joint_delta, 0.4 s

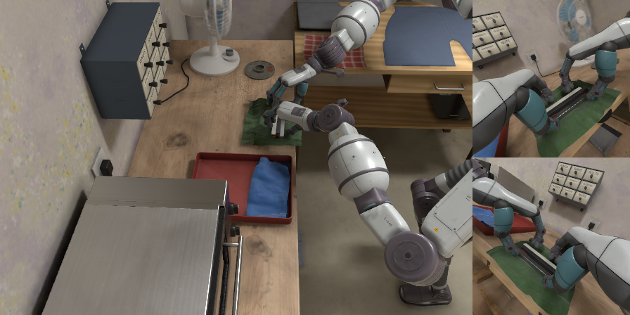R joints 77 67 -75 122 15 -29 70, 677 -171 857, 31 33 -89, 85 32 41, 44, tips 21 26 153, 30 90 155, 6 90 155. L joints 71 36 -67 119 9 -56 65, 682 -73 858, 30 -33 -90, -86 31 -40, 43, tips 21 -26 153, 30 -90 154, 6 -90 154. Torso joints 435. Base. Camera 700 984 1855, 9 -67 -74, -100 -9 -4

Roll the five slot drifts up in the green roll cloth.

R503493502489503502497499t500500500 L502498502490501509497499t500500500i500500500m500500500 B500500500
